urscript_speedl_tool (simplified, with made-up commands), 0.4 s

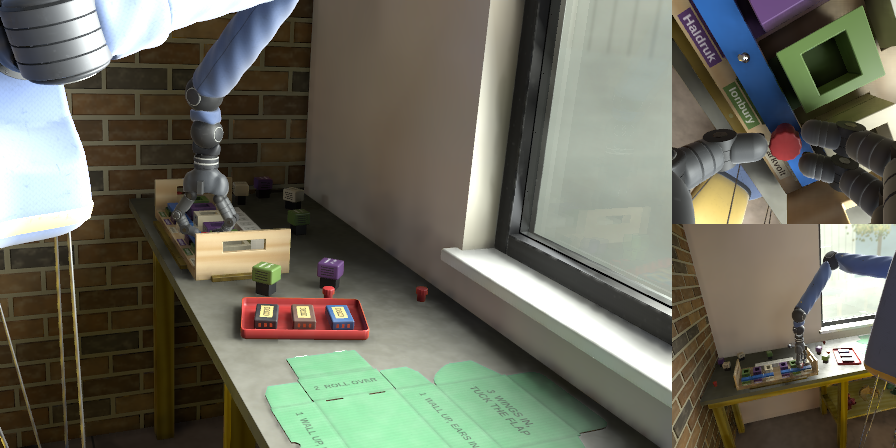R -292 584 1803, -1 100 0, 99 1 -15, 26, tips 0 -25 159, 15 23 160, -15 24 160. Base. Camera 1518, 2 28 96, 100 -6 0

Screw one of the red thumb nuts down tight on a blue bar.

speedl(in_tool([-0.001, 0.000, 0.001, 0.01, 0.01, -1.40]), a=5)
rq_move(212)
set_thumb([0.000, 0.000, 0.000])
set_index([0.000, 0.000, 0.000])
set_middle([0.000, 0.000, 0.000])
set_base([0.000, 0.000, 0.000])
